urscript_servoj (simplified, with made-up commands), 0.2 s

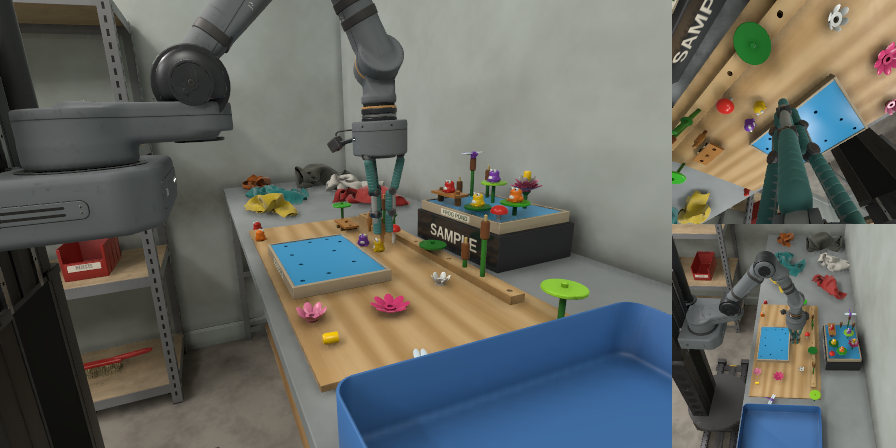R joints -17 17 31 124 -8 30 -8, 522 44 79, 1 0 -100, 1 -100 0, 13. Torso joints 762. Base. Camera 219 -595 279, 30 92 -26, 95 -32 -5
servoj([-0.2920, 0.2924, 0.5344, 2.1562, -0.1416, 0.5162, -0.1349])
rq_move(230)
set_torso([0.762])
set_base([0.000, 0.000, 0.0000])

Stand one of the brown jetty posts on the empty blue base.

servoj([-0.3638, 0.3006, 0.4185, 2.3105, -0.1340, 0.4843, -0.0620])
rq_move(239)
set_base([0.000, 0.000, -0.0001])
